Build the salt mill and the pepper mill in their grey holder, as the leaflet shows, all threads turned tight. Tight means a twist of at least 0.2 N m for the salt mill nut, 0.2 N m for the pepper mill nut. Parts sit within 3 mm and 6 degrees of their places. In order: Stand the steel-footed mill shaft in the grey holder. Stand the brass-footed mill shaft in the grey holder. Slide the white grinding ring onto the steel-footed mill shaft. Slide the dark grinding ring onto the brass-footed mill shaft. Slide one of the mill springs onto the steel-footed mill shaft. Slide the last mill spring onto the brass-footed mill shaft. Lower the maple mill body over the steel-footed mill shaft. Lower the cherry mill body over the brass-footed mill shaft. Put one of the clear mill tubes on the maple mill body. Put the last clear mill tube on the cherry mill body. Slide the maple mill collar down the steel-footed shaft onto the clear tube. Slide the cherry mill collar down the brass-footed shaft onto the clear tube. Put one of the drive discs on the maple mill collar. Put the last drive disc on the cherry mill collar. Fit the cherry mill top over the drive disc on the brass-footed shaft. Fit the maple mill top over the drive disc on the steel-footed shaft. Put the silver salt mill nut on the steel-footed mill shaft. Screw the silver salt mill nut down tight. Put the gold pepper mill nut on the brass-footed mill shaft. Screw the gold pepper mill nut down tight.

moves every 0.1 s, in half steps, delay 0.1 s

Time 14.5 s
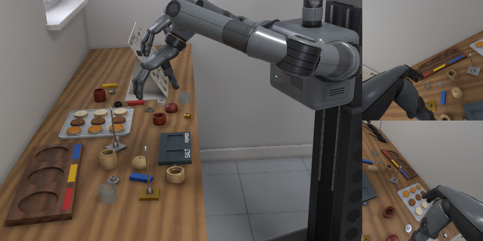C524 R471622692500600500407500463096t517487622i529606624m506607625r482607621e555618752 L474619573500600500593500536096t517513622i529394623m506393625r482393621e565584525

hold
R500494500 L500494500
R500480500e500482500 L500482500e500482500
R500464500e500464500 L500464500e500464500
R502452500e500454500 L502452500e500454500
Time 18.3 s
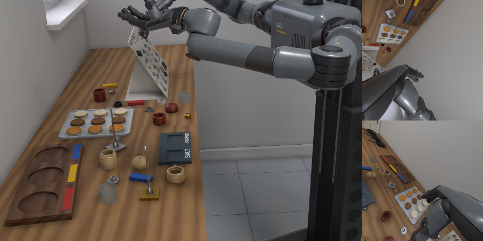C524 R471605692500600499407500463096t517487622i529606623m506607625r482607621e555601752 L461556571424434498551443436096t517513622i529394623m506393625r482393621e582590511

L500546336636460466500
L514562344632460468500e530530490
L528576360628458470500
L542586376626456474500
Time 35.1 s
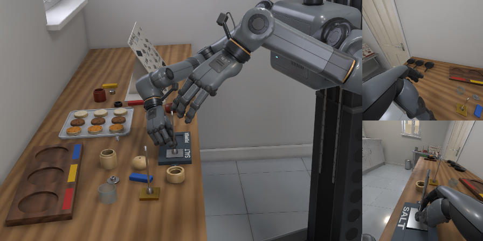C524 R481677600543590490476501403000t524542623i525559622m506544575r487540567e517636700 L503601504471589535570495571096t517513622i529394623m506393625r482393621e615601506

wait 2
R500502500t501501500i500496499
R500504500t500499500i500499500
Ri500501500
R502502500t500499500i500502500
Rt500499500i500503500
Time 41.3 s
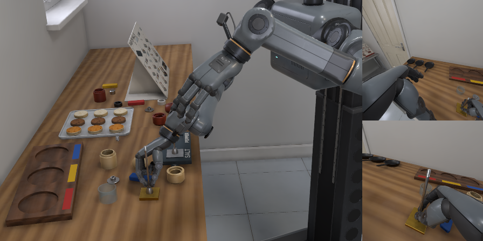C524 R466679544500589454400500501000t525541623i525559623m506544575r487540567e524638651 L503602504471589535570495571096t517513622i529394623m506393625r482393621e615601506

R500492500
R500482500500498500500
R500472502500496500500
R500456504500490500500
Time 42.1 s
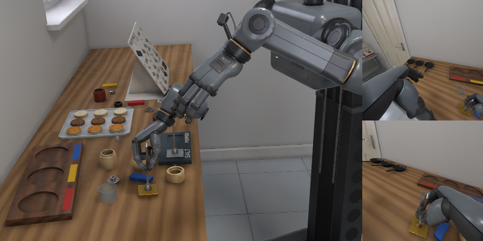C524 R465665548507589455402500483000t525546621i524556622m506544575r487540567e517635659 L503602504471589535570495571096t517513622i529394623m506393625r482393621e615601506

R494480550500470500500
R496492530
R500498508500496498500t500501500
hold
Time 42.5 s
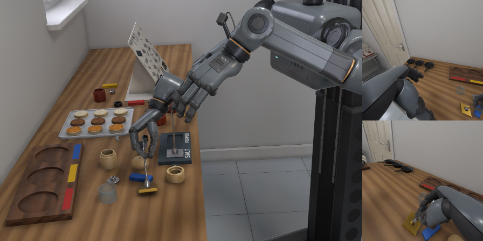C524 R465662555514589456405500470000t525542622i524555622m506544575r487540567e514634667 L503601504471589535570495571096t517513622i529394623m506393625r482393621e615601506

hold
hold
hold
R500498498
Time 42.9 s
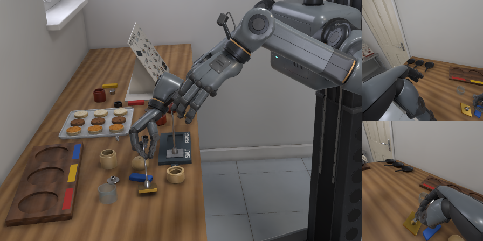C524 R465662555514589457405500470000t525542622i524555622m506544575r487540567e514634667 L503601504471589535570495571096t517513622i529394623m506393625r482393621e615601506

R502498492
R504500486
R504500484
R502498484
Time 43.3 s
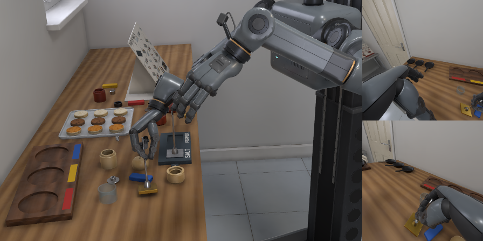C524 R465662552514589457405500470000t525542622i524555622m506544575r487540567e514634665 L503602504471589535570495571096t517513622i529394623m506393625r482393621e615601506

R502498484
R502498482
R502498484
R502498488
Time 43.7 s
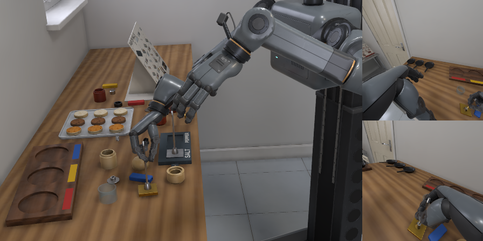C524 R466662548514589457405500470000t525542622i524555622m506544575r487540567e515633661 L503602504471589535570495571096t517513622i529394623m506393625r482393621e615601506

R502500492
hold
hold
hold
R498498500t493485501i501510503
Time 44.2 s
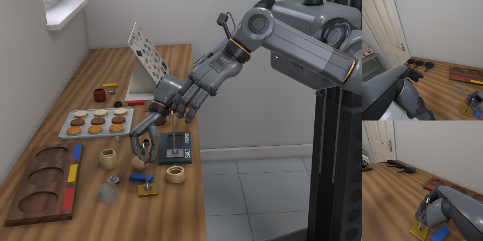C524 R466662547514589457405500470000t525542622i524555622m506544575r487540567e515632660 L503601504471589535570495571096t517513622i529394623m506393625r482393621e615601506

Rt492483501i501513503
R496500498
hold
R496500500
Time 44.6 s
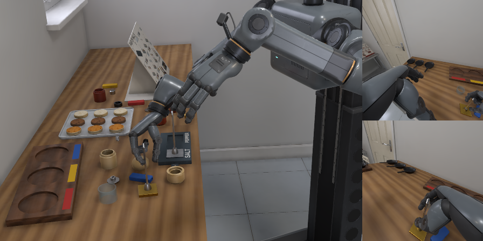C524 R465662547514589457405500470013t517526623i525568625m506544575r487540567e515632660 L503601504471589535570495571096t517513622i529394623m506393625r482393621e615601506

R496498500
R496498498
R496500500
R498502506
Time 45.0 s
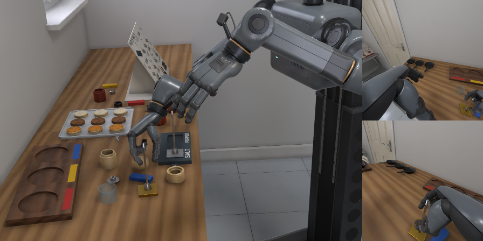C524 R464661547514589457405500470015t517525623i525568625m506544575r487540567e515632659 L503601504471589535570495571096t517513622i529394623m506393625r482393621e615601506

R498506512
R498510520500502500500
R498514526500504500500
R498524528500510500500
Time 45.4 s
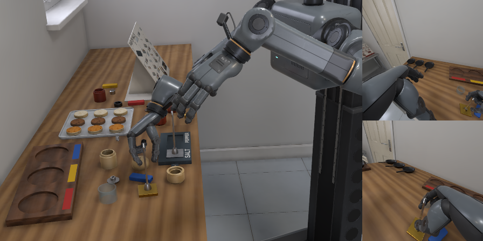C524 R464663550513589457404500471015t517525623i525568625m506544575r487540567e515634663 L503602504471589535570495571096t517513622i529394623m506393625r482393621e615601506

R496534528500516500500
R496540526500520500500
R498538522500520500500
R498528516500516500500
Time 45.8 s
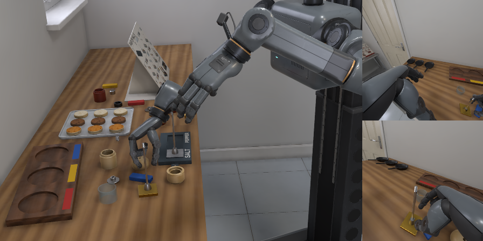C524 R463670556508589455402500482015t517525623i525568625m506544575r487540567e518639666 L503602504471589535570495571096t517513622i529394623m506393625r482393621e615601506

R498518512500510500500
R500508506
R500504502500502500500
hold
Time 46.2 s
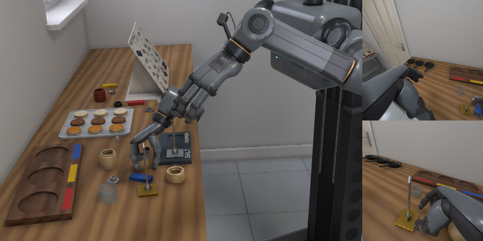C524 R463674558505589455401500489015t517525623i525568625m506544575r487540567e519640666 L503601504471589535570495571096t517513622i529394623m506393625r482393621e615601506

hold
hold
R502504494
R502510486
R504516478e500492480
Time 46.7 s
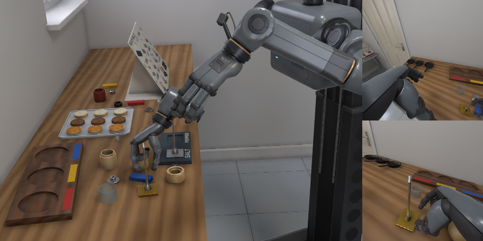C524 R463675557505589455401500489015t517525623i525568625m506544575r487540567e520640665 L503601504471589535570495571096t517513622i529394623m506393625r482393621e615601506

R504520474e500492476
R502516474
R502512478
R502506486
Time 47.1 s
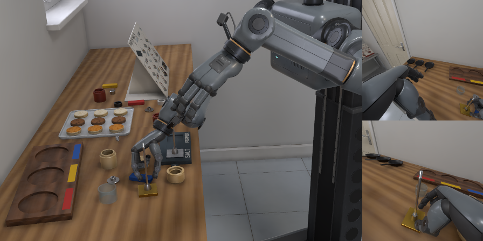C524 R463678551505589455401500489015t517525623i525568625m506544575r487540567e520639659 L503602504471589535570495571096t517513622i529394623m506393625r482393621e615601506

R502504490
hold
hold
hold
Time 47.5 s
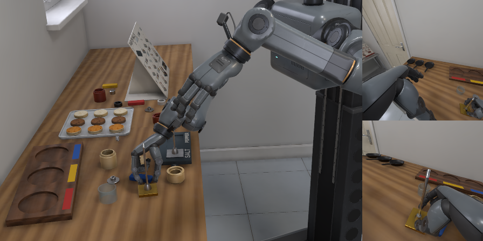C524 R463679550505589455401500489015t517525623i525568625m506544575r487540567e521639658 L503602504471589535570495571096t517513622i529394623m506393625r482393621e615601506

Rt506503501i500497500
Rt506504501i500494499
Rt505505501
Rt502507500i499495499
Rt501508499i499495498
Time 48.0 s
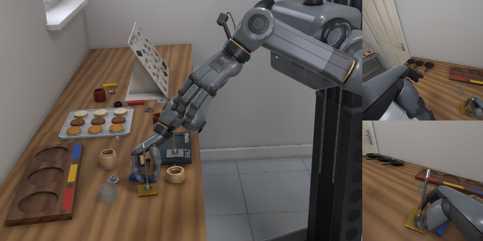C524 R463679550505589455401500489007t523530625i525562624m506544575r487540567e521639658 L503601504471589535570495571096t517513622i529394623m506393625r482393621e615601506

Rt501509498i499495498
Rt501509498i499495498
Rt501507499i499495498
Rt501506499i500495498
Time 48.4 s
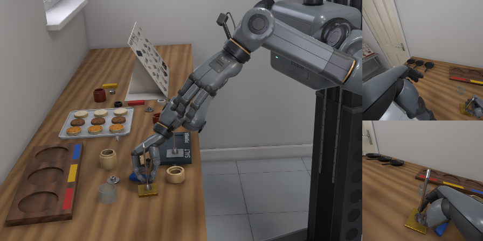C524 R463679550505589455401500489000t524539623i525558622m506544575r487540567e521639658 L503602504471589535570495571096t517513622i529394623m506393625r482393621e615601506

Rt501507499
Rt502509498
Rt502511496
Rt501498499i500502500
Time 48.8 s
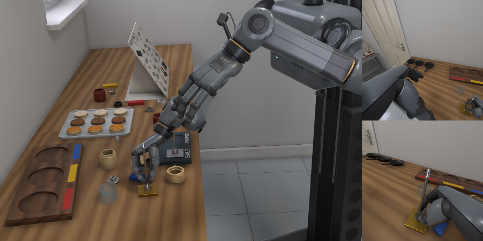C524 R463679550505589455401500489000t525541623i525559622m506544575r487540567e521639658 L503601504471589535570495571096t517513622i529394623m506393625r482393621e615601506

Rt501498499i500502500
Rt501497500i500502500
Rt500494501i500503500
Rt499493501
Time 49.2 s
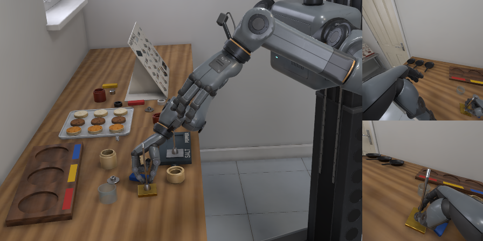C524 R463679550505589455401500489000t525537623i525562623m506544575r487540567e521639658 L503601504471589535570495571096t517513622i529394623m506393625r482393621e615601506

Ri500499500
hold
hold
Ri500497500
hold
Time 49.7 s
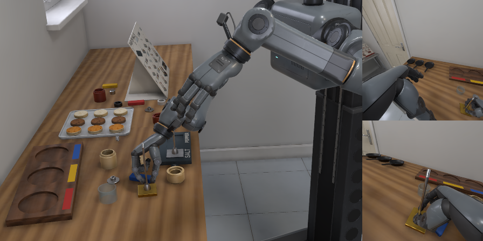C524 R463679550505589455401500489004t524532624i525560623m506544575r487540567e521639658 L503602504471589535570495571096t517513622i529394623m506393625r482393621e615601506

hold
Ri500497500
hold
hold
R502500502i500497500
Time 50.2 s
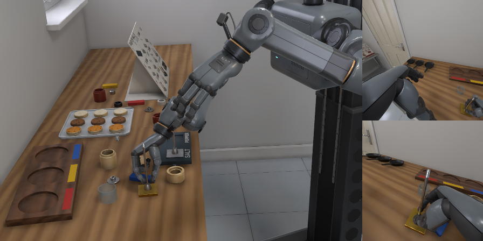C524 R463679550505589455401500489003t524532624i525558623m506544575r487540567e521639658 L503602504471589535570495571096t517513622i529394623m506393625r482393621e615601506

R500500504
R500500504i500499500
Ri500502501
Ri500504501
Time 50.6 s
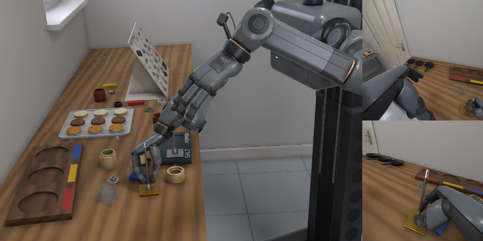C524 R463679550505589455401500489002t524532624i524557623m506544575r487540567e521639659 L503602504471589535570495571096t517513622i529394623m506393625r482393621e615601506

Ri500504501
Rt499504500i500495498
Rt499506500i499495498
Rt500506499i500495498
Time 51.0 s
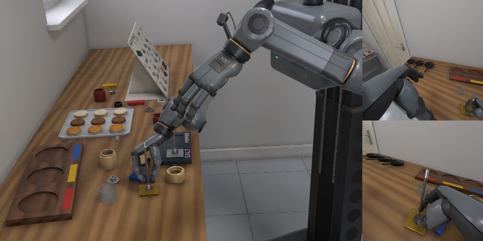C524 R463679550505589455401500489000t524535624i524556623m506544575r487540567e521639659 L503602504471589535570495571096t517513622i529394623m506393625r482393621e615601506

Rt501507499i500495498
Rt501509498
hold
Rt500507498i499495498
hold
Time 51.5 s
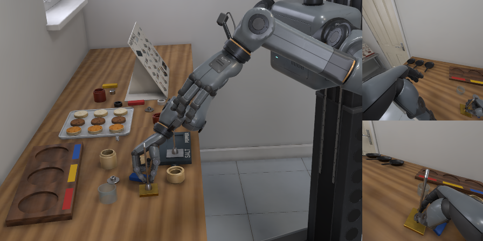C524 R463679550505589455401500489000t524538624i524556623m506544575r487540567e521639659 L503602504471589535570495571096t517513622i529394623m506393625r482393621e615601506

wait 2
R500496500
R500492500
R500480500
R500464500
R500444500e482482504
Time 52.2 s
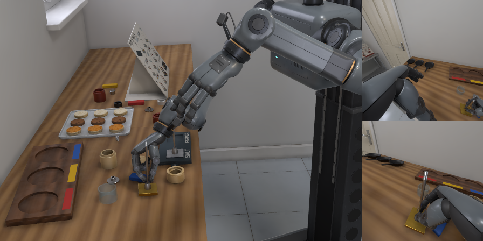C524 R463677550505589455401500489000t523538624i524556623m506544575r487540567e520638659 L503602504471589535570495571096t517513622i529394623m506393625r482393621e615601506

R500426502500502500500e474474508
R502416510e476474510
R500418522500502500500e480480516
R500428540500502500500
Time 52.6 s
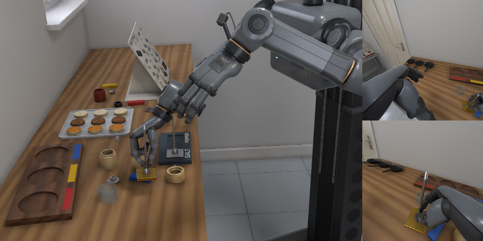C524 R463661551504589454400500490000t523538624i524556623m506544575r487540567e515633661 L503602504471589535570495571096t517513622i529394623m506393625r482393621e615601506

R498448560500504500500
R496470582500504500500
R496486600
R496496610500502500500e506518594
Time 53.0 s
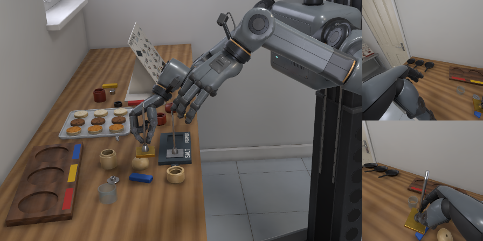C524 R463651566503589454400500493000t523538624i524556623m506544575r487540567e514636675 L503602504471589535570495571096t517513622i529394623m506393625r482393621e615601506

R496500612500504500500e510512598
R496500612
R496500612502504498500
R498500612
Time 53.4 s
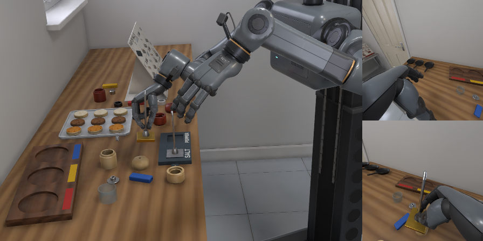C524 R462651590502589454400499495000t523538624i524556623m506544575r487540567e518638696 L503602504471589535570495571096t517513622i529394623m506393625r482393621e615601506

R502500608500504500500
R516500602e542494592
R530500596500502500500e546490588
R550500586502504500500e554490582
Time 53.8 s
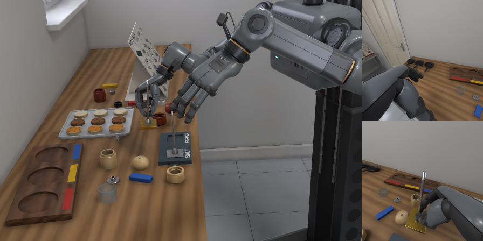C524 R464651612501589454400499498000t523538624i524556623m506544575r487540567e527638716 L503602504471589535570495571096t517513622i529394623m506393625r482393621e615601506

R564502576e562492576
R566514564500504500500e568494566
R560530550e566500552
R546548534500504498500e558504536
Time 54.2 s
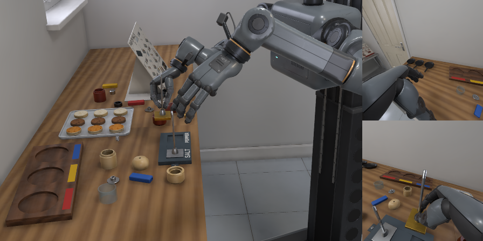C524 R477654628499589455400499500000t523538624i524556623m506544575r487540567e542637730 L503601504471589535570495571096t517513622i529394623m506393625r482393621e615601506

R528558522
R514560510
R504558504
R500544500
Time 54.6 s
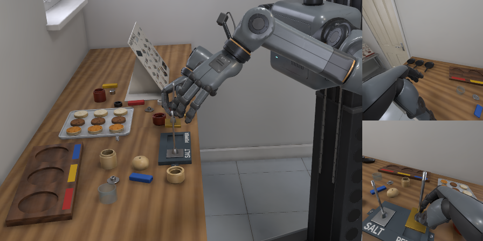C524 R483666632499589455400500501000t523538624i524556623m506544575r487540567e550639733 L503601504471589535570495571096t517513622i529394623m506393625r482393621e615601506

R500528500
R502516500
hold
R500500500500502500500
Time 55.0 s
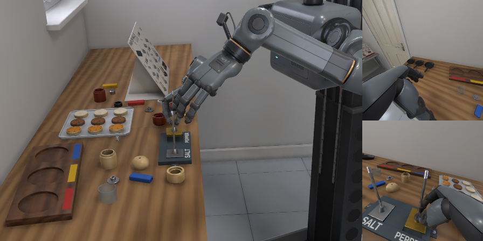C524 R483672632499589455400500501000t523538624i524556623m506544575r487540567e551641733 L503602504471589535570495571096t517513622i529394623m506393625r482393621e615601506

hold
hold
hold
hold
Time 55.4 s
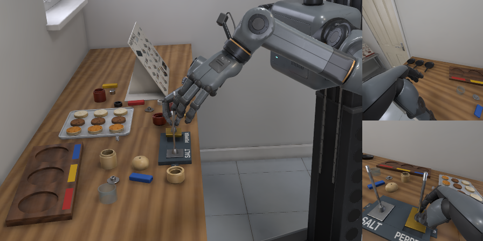C524 R482672632499589455400500502000t523538624i524556623m506544575r487540567e551641732 L503602504471589535570495571096t517513622i529394623m506393625r482393621e615601506

R504504496508502508500
R508508492514502514500
R508510490514502512500
R506510492510502508500
